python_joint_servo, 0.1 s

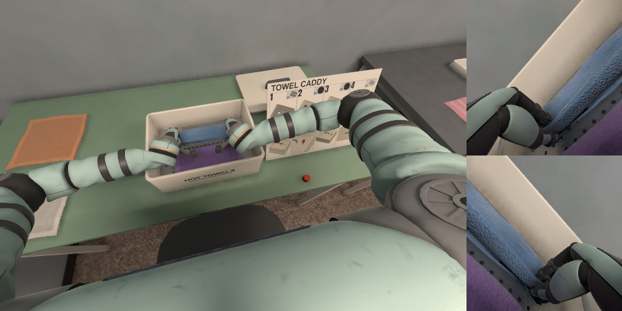R joints 64 43 -89 110 35 -88 128, 481 -98 852, 22 0 -97, 97 0 22, 1, tips 12 30 105, 18 43 106, 4 43 106. L joints 53 43 -76 110 32 -90 118, 481 108 853, 22 1 -97, -97 -1 -22, 1, tips 12 -29 105, 19 -43 106, 3 -41 106. Torso joints 293. Base. Camera 98 -15 1402, 45 -12 -89, -22 -97 2
right.servo_j([1.109, 0.744, -1.552, 1.912, 0.605, -1.543, 2.233])
right.gripper.move(0.001)
right.move_thumb(0.012, 0.030, 0.105)
right.move_index(0.018, 0.043, 0.106)
right.move_middle(0.004, 0.043, 0.106)
left.servo_j([0.920, 0.746, -1.334, 1.926, 0.556, -1.575, 2.059])
left.gripper.move(0.001)
left.move_thumb(0.012, -0.029, 0.105)
left.move_index(0.019, -0.043, 0.106)
left.move_middle(0.003, -0.041, 0.106)
torso.move(0.293)
base.move(0.000, 0.000, 0.000)

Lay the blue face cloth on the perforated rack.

right.servo_j([1.104, 0.743, -1.554, 1.910, 0.597, -1.542, 2.235])
right.gripper.move(0.000)
right.move_thumb(0.016, 0.061, 0.090)
right.move_index(0.016, 0.025, 0.097)
right.move_middle(0.004, 0.032, 0.100)
left.servo_j([0.913, 0.744, -1.337, 1.927, 0.548, -1.578, 2.063])
left.gripper.move(0.000)
left.move_thumb(0.016, -0.060, 0.091)
left.move_index(0.015, -0.021, 0.095)
left.move_middle(0.004, -0.031, 0.100)
